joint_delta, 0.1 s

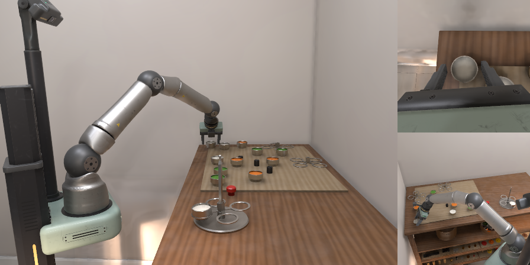R joints -21 46 -4 72 41 44 109, 697 317 40, 25 52 -82, 90 -44 0, 68. Torso joints 387. Base. Camera -73 -1094 406, 44 88 -19, 89 -45 -3

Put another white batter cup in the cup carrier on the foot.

R500500500499500500500475 B500500500
